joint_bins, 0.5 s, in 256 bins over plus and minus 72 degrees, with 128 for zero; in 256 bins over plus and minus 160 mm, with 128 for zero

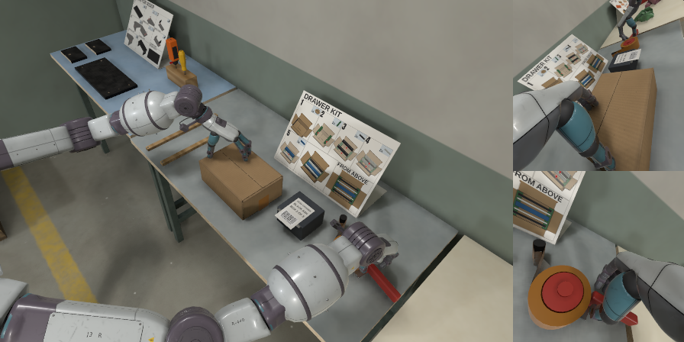R joints 96 42 -43 45 53 -60 5, 980 -596 48, 0 0 -100, 98 -19 0, 37, tips 22 29 153, 30 86 155, 6 86 154. L joints 94 23 -50 83 59 -74 0, 883 8 123, 2 -1 -100, -72 70 -3, 113, tips 21 9 153, 30 -124 154, 6 -124 154. Torso joints 391. Base. Camera 361 -809 1009, 44 55 -71, 78 -63 0

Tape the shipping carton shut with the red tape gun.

127 127 128 127 128 130 127 77 127 127 128 128 129 128 128 128 128 128 128 128 128 128 128 128 210 129 128 128 128 128 128 128 128 128 128 128 128 128
